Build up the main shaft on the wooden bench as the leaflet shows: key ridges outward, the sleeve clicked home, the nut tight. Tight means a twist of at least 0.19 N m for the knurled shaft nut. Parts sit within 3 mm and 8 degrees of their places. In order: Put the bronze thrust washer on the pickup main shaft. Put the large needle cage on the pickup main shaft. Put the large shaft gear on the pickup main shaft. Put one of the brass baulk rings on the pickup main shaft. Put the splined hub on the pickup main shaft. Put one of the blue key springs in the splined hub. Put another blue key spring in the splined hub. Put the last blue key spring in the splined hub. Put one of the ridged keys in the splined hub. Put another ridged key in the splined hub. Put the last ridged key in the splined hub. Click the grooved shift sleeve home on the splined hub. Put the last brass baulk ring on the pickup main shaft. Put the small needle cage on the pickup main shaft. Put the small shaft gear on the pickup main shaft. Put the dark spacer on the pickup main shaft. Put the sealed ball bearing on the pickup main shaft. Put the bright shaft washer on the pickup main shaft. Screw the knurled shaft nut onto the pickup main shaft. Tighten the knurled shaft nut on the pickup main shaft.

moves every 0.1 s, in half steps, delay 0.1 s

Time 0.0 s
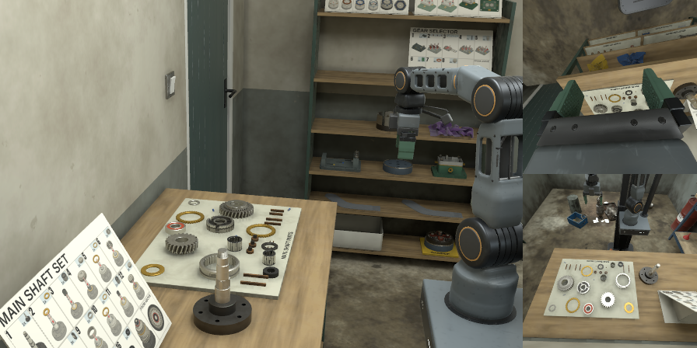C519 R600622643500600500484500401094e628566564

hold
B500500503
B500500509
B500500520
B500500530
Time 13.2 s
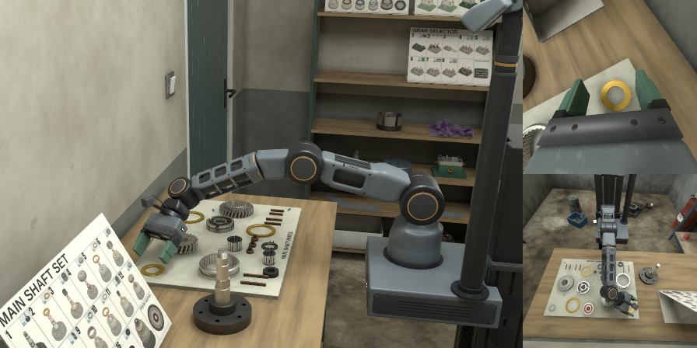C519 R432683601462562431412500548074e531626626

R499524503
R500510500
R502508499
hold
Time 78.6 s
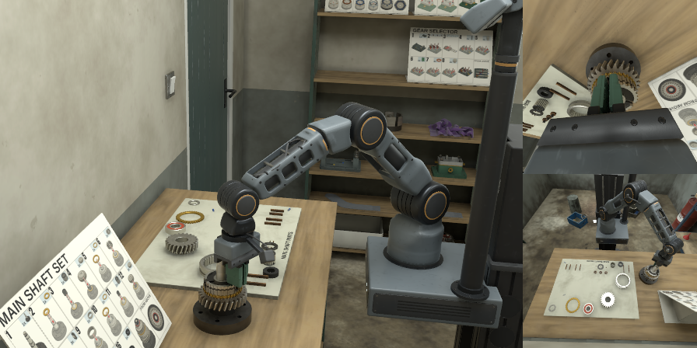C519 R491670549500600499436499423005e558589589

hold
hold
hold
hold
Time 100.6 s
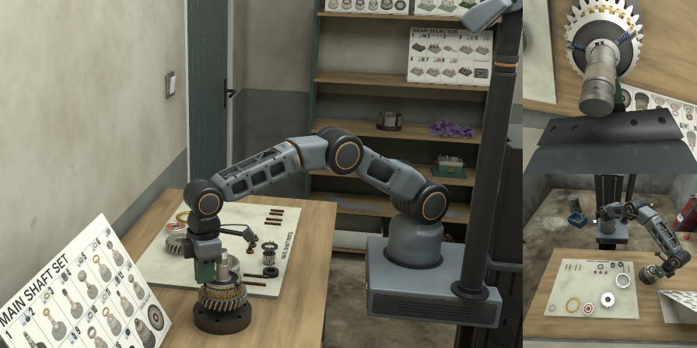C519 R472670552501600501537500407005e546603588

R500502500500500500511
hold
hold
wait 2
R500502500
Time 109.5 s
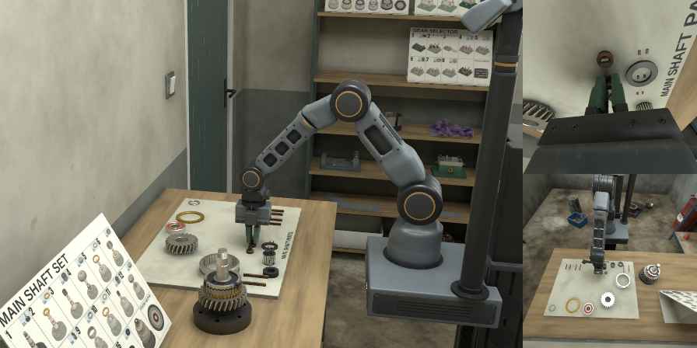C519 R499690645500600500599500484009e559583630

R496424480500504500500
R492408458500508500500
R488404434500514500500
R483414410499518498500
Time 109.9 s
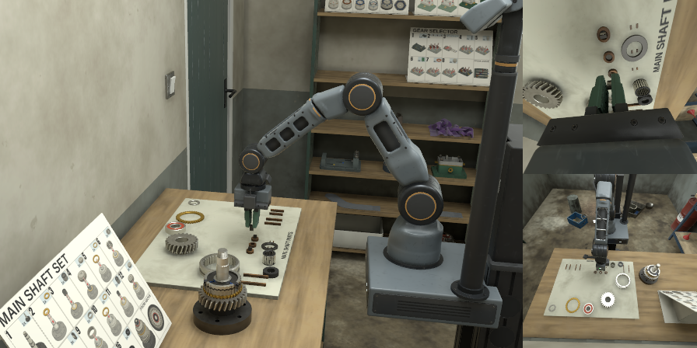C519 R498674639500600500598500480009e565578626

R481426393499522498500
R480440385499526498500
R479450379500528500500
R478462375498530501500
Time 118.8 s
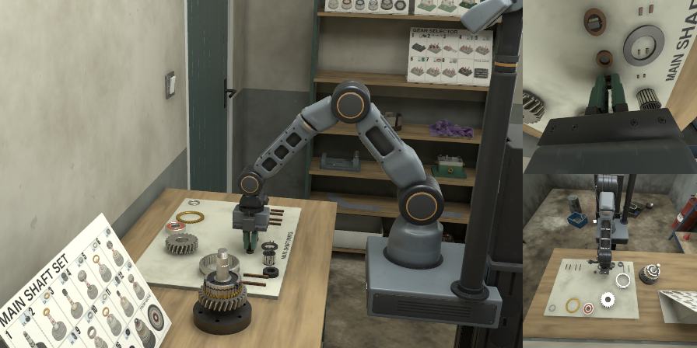C519 R497690635500600500599500483009e558583625

R501430482500506500500
R500412461500518500500
R500408435500532500500
R500418416499546498500
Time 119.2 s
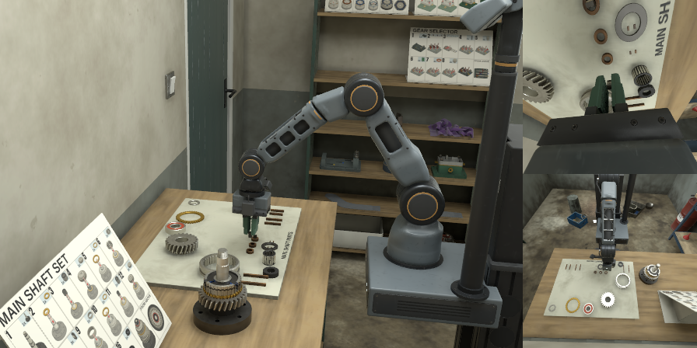C519 R497675630499600500597501474009e565578623

R501432407499554498500
R500446403499560498500
R500456403500564500500
R499462401500566500500
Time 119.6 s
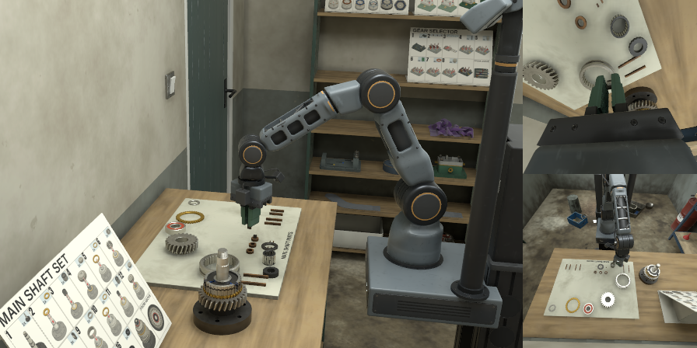C519 R497661610500600500579500439009e572574616

R500468403498566501500
R499474401497568499500
R498480399499568498500
R499484395500566500500
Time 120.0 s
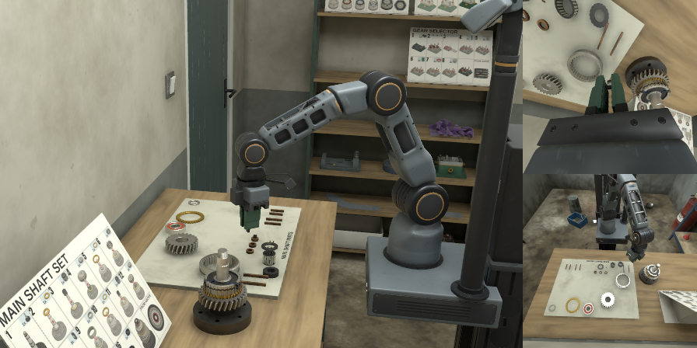C519 R497655590500600500542500409009e573574610

R499486390500562500500
R497492387498558501500
R494500379497552499500
R492512385499540498500
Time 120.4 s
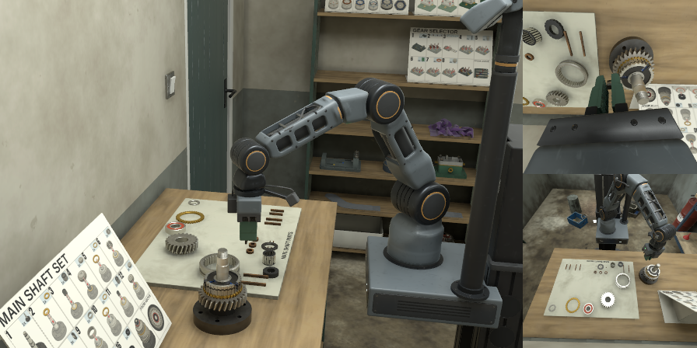C519 R496652567500600501499501400009e570577601

R489528399500526500500
R489536429498514501500
R488534466498506501500
R491524493
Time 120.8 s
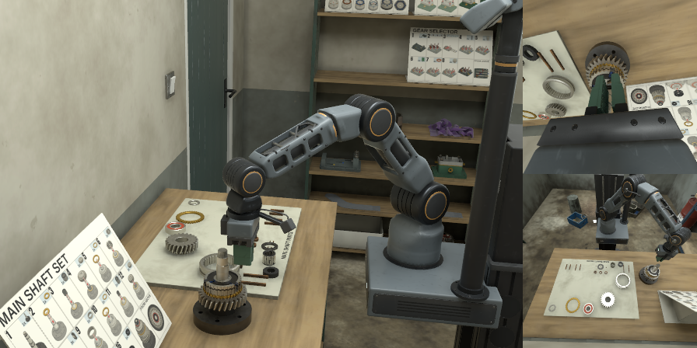C519 R494658548501600501483501402009e563584591

R494512502
R498504501
hold
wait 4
R500510500
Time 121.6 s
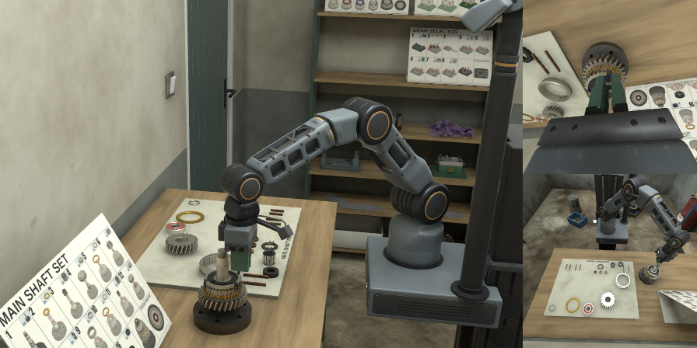C519 R493660548501600501482501402009e562586590

R498522501
R497536499500502500500
R497540499
R500538500
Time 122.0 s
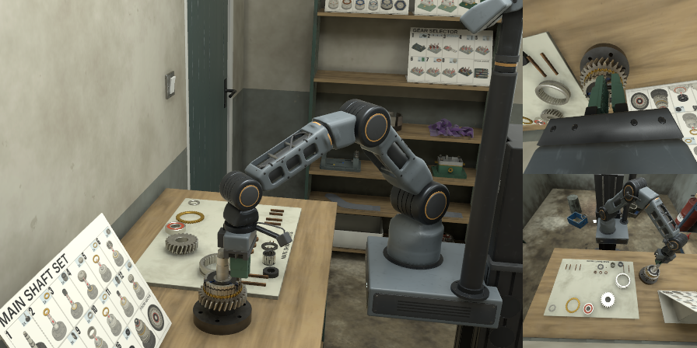C519 R493665548501600501482501402009e561587589

R500528500
R497516503
R496508506
R497504508500508500500
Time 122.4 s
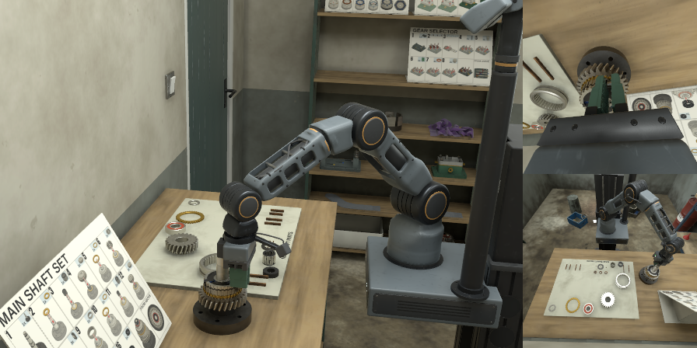C519 R492670548500600501482501402009e559589588

R500502506500516500500
R500502504499528498500
R499502503499538498500
R497502503500542500500
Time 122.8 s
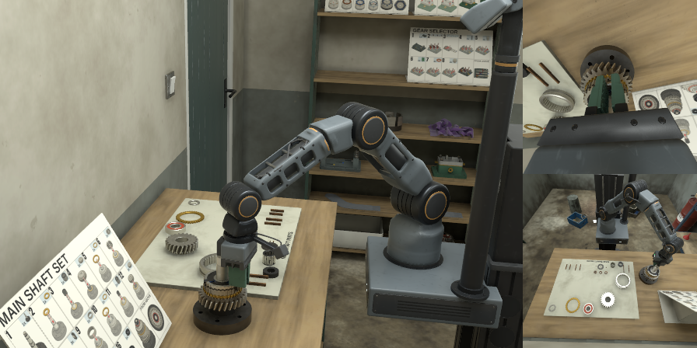C519 R492670549500600501468501405009e559589589

R496504501500542500500
R494502502499538498500
R493502503499534498500
R494502502498520501500
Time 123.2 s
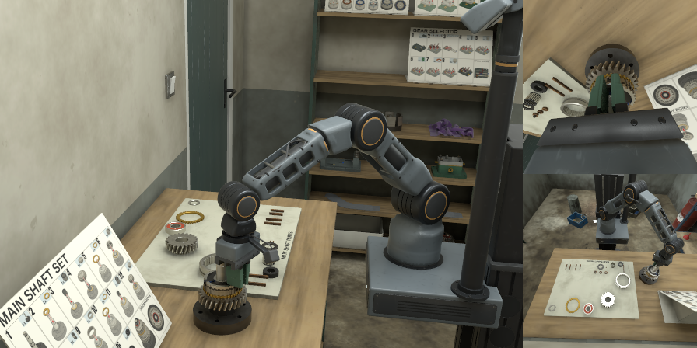C519 R491670549501600501443501418009e558589589

R498504501498508501500
hold
hold
R500502500499500498511
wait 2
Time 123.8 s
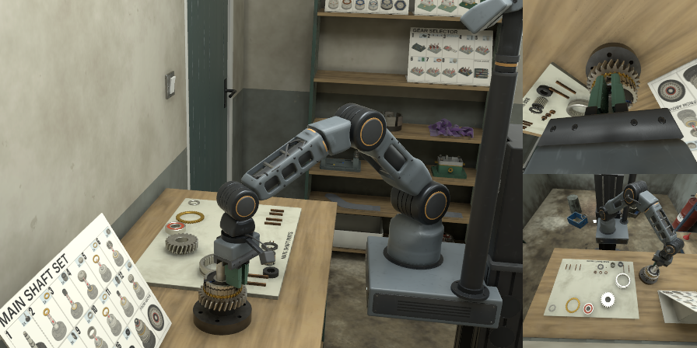C519 R491670549500600501437501422009e558590589

hold
hold
hold
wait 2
R498490501
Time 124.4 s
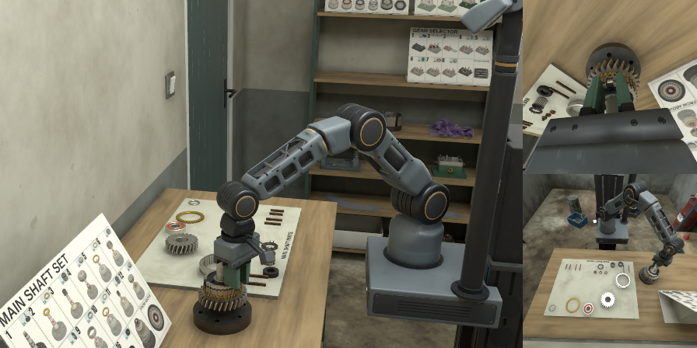C519 R491670549500600501437501422020e558590589

R498472501
R500438500
R501410502
R499390503500502500500
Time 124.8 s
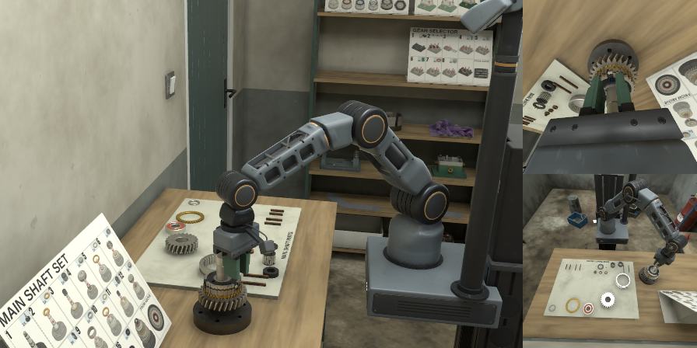C519 R490662549501600500437501422020e559588590

R501386513500506500510
R505408550500512500500
R509440591500518500500
R509478619500526500500
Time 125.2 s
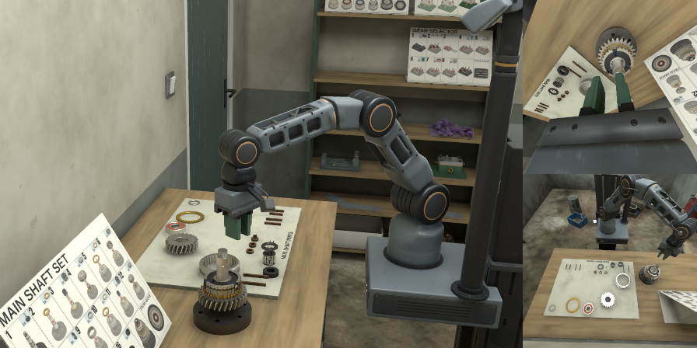C519 R491641556500600500433500426020e564582594

R510502626500532500500
R509520624500536500500
R509528624500540500500
R511534623502542499500
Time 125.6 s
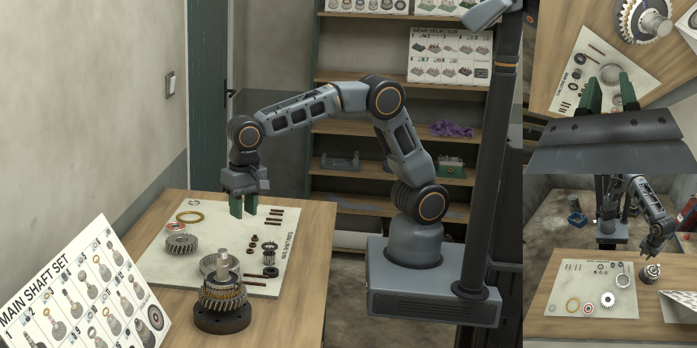C519 R493642582500600499417500444030e571575605

R511538623502544499500
R510542621500546500500
R509544619500546500500
R509548617502544499500
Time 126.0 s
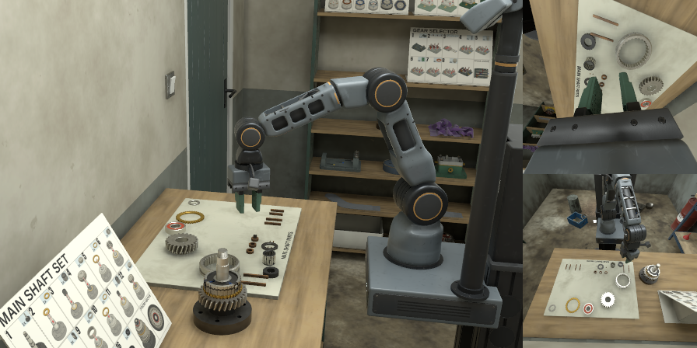C519 R496650607500600499404500473030e575572614

R509552617502542499500
R510556615502538499500
R509558613501534502500
R510564610501528502500
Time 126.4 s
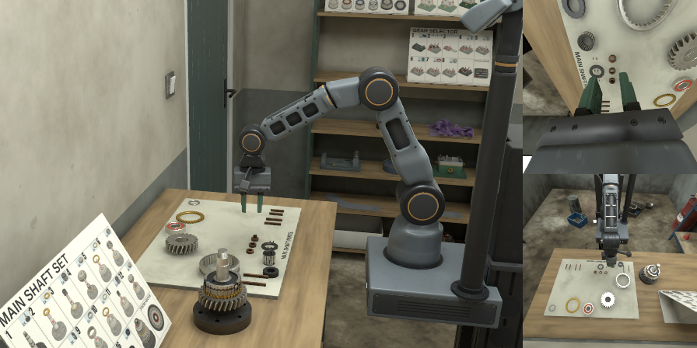C519 R498661631501600499400501502030e573573621

R509570607502522499500
R507574592502514499500
R505572571
R504556542
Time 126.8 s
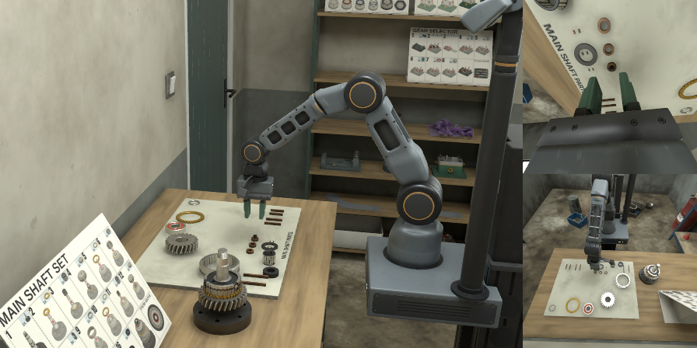C519 R500675651500600499401500516030e567577629

R501538519
R500520504
hold
R500502500500502500500
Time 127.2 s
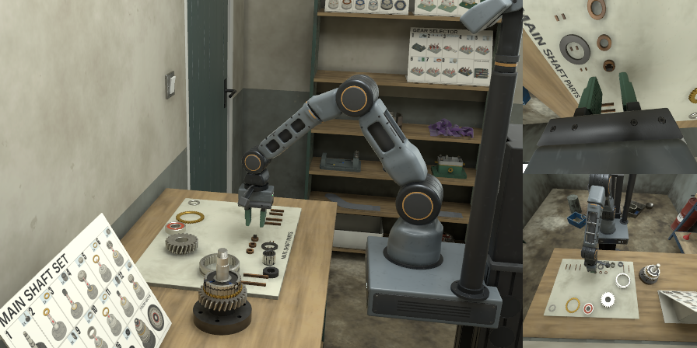C519 R501682655500600500401500516030e563580633

hold
hold
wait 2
R499508498500500500492
R499518498
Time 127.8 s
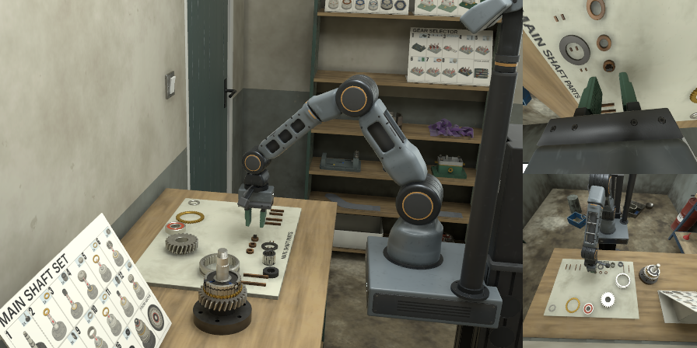C519 R501682655500600500401500517030e563581633

R500532500
R500538500
R500532500
R500520500
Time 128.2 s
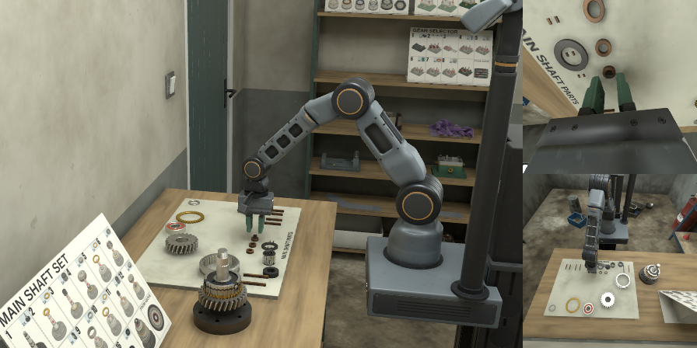C519 R501688655500600499401500517022e560583634

R500508500
R500504500
hold
hold
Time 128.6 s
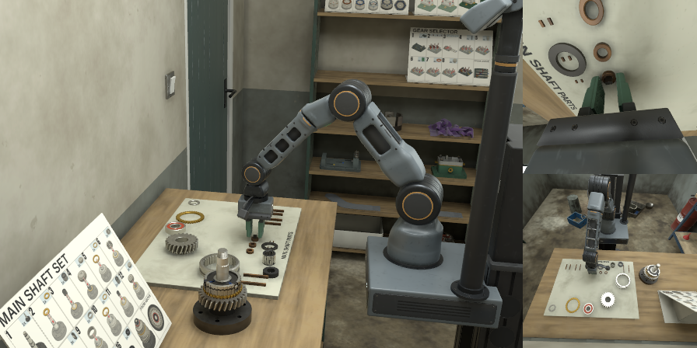C519 R501691655500600499401500517022e559584634

hold
R500500500
hold
hold
R500500500500498500478
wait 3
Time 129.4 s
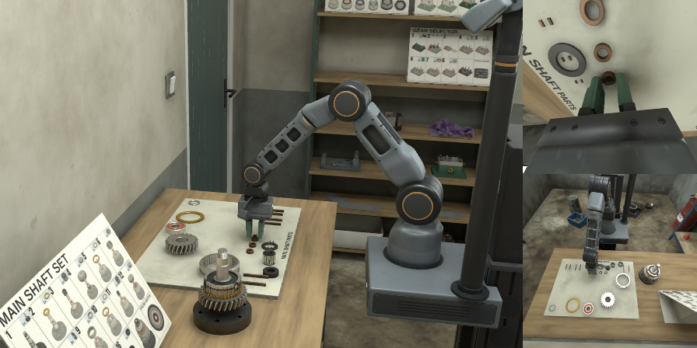C519 R501691655500600500401500516022e559584634

hold
hold
hold
hold
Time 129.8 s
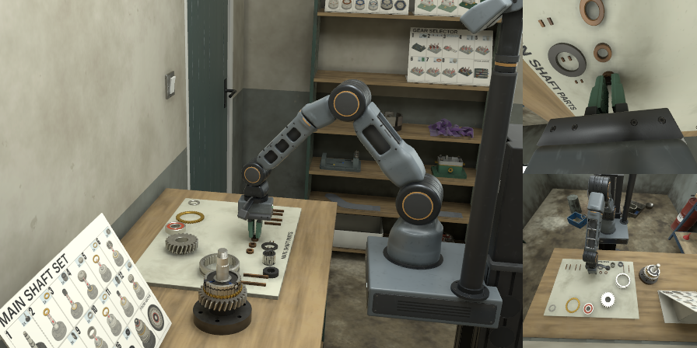C519 R501691655500600499401500516009e559584634

R500494500
R500480500
R498458494
R495432483500496500500
R487416462500488500500
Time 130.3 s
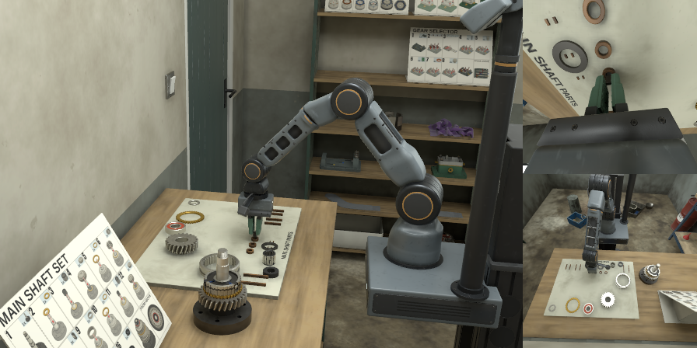C519 R500687654500600500401500516009e561582633

R478412435500476500500
R472420414500466500500
R468432401500456500500
R467444397499448498500
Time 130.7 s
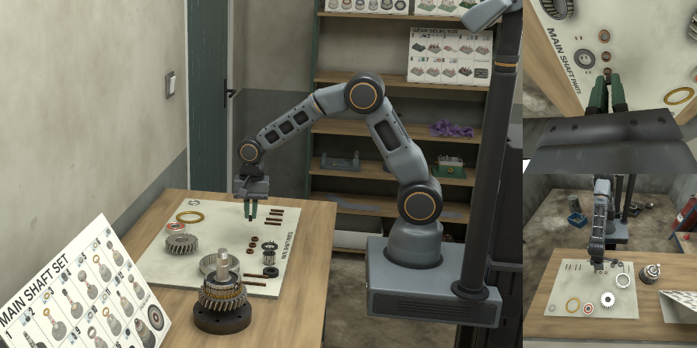C519 R496669642500600500400500500009e567577626

R465454391499442498500
R464462389500436500500
R466466389498434501500
R466472389497432499500
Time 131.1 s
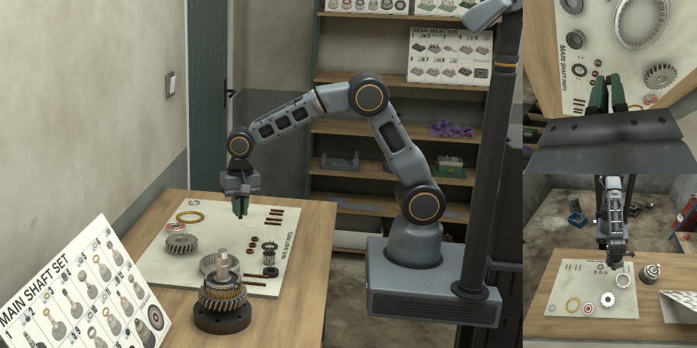C519 R489659620500600501408501460009e567577618

R465478387499432498500
R464482385500432500500
R466484384498436501500
R466488384498440501500
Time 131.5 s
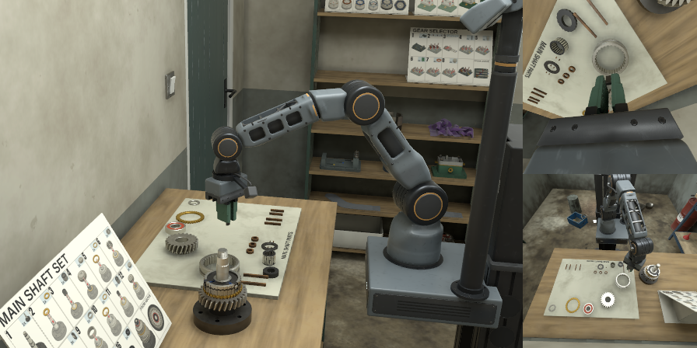C519 R481654597501600501438501422009e561581610

R465494382500444500500
R467500382500452500500
R469506381500460500500
R473518390498472501500
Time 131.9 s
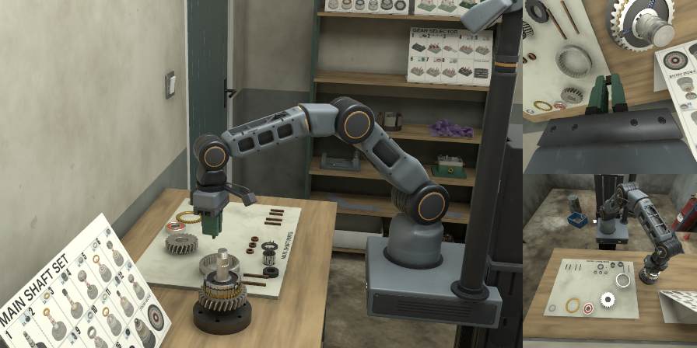C519 R474652572501600501474501404009e553590599

R480532402498482501500
R489536431
R499532466
R503522492
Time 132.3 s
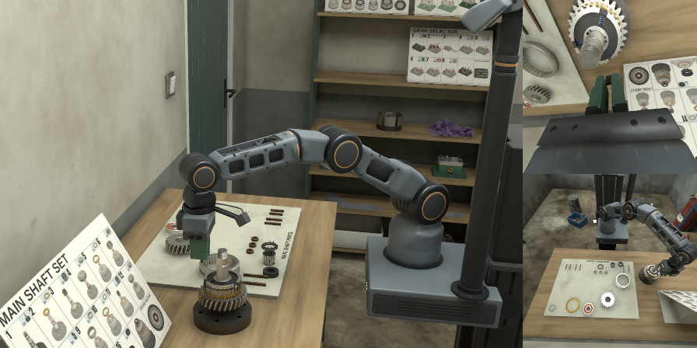C519 R470657552501600501489501401009e546604588

R503512501
R500504500500500500500
hold
hold
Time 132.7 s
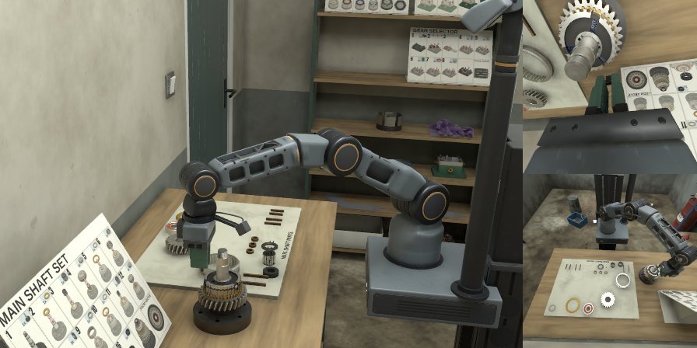C519 R470660551501600500488500401009e546604588

hold
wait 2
R501510502
R501522502
R501534502
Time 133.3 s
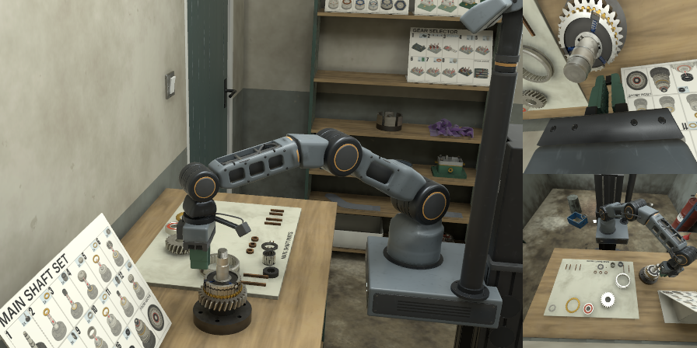C519 R470662551501600500488501401009e546605588

R501538502
R500536500
R500526500
R503516503
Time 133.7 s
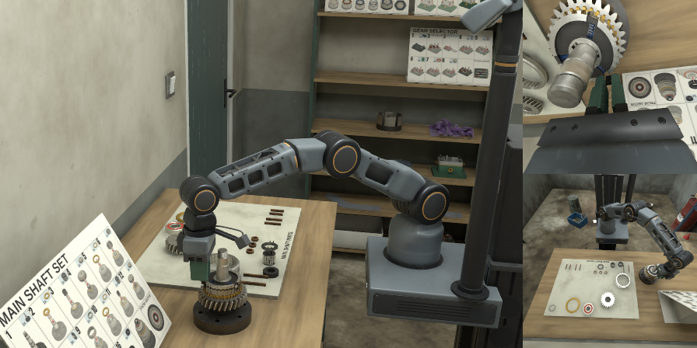C519 R470669551501600500488501401009e545606587

R506508504498498501500
R504502505498492501500
R502502506500484500500
R502502506502472499500
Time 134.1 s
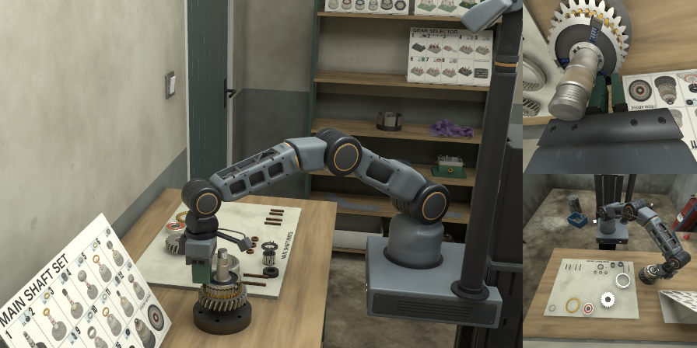C519 R471670552500600500492500400009e546604588

R501502504500464500500
R503502501500460500500
R504502500500458500500
R506502500500460500500
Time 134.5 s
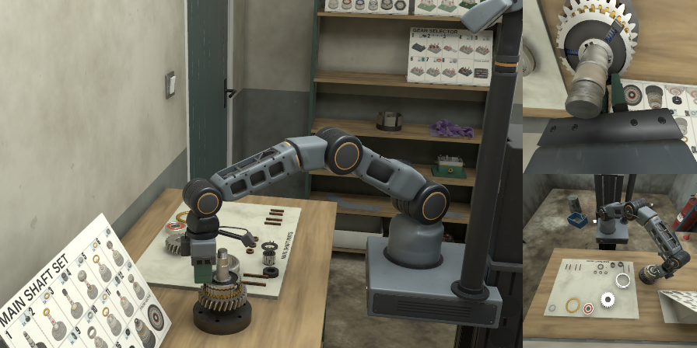C519 R472670552500600500518500402009e546604588

R506502500500466500500
R504502500500480500500
hold
hold
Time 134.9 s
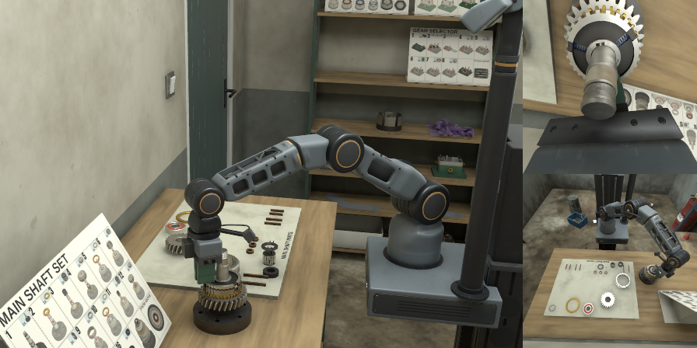C519 R472670552500600500536500407009e547602588

R503502501501500497511
hold
hold
R503502501500500500500
hold
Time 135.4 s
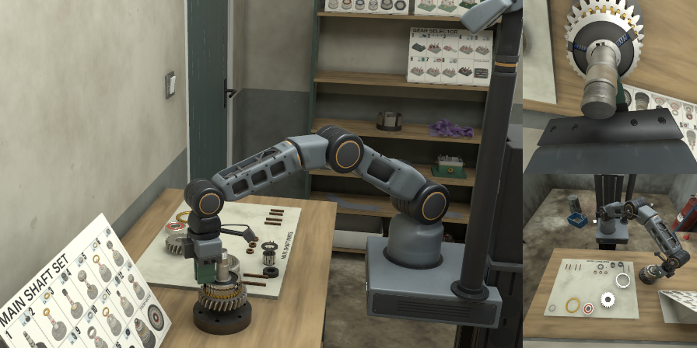C519 R472670552500600500537500407009e547603588

hold
hold
hold
R499488503
R499468503
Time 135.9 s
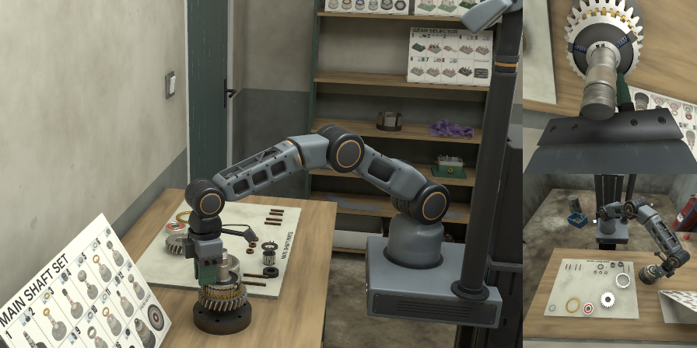C519 R473670552500600500537500407020e547602588

R500434500
R500406500500502500500
R501388508502514495500
R505394522503530486510
